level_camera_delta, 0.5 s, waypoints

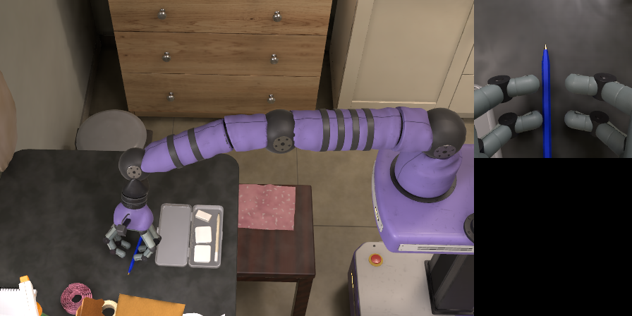R -243 1512 789, -10 89 -44, -98 0 22, 20, tips 18 -18 131, 18 18 131, -18 18 131, -18 -18 131. Camera 1521, 1 81 58, 100 -1 0

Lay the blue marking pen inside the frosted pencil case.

R500501500500500500490t500507500i500495500m500495500r500505500
